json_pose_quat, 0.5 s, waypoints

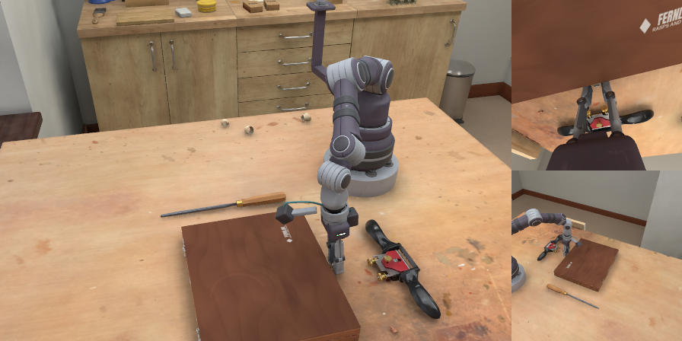R 163 278 29, -12 0 -99, 2 -100 0, 17. Camera 439 854 648, -18 -81 -56, -98 22 0
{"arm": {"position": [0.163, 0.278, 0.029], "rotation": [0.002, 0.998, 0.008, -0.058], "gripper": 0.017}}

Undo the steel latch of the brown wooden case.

{"arm": {"position": [0.164, 0.278, 0.031], "rotation": [0.000, 0.992, 0.009, -0.123], "gripper": 0.032}}
